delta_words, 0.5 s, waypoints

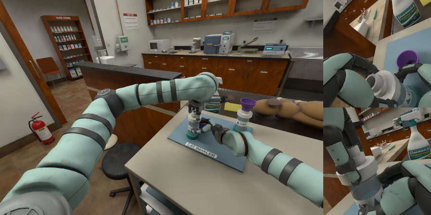R 123 387 467, -84 38 39, 40 -7 92, 40, tips 13 11 105, 17 64 105, 3 64 105. L 119 331 466, 0 100 0, 7 0 -100, 48, tips 15 -10 104, 18 -71 105, 3 -70 105. Base. Camera 450, -4 51 86, 100 7 0

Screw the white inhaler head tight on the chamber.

R left 1 down 3 close 15t501526495i500483497m500492499 L left 2 down 4 cw 63 close 15t500474495i500516498m501511498 B500500500
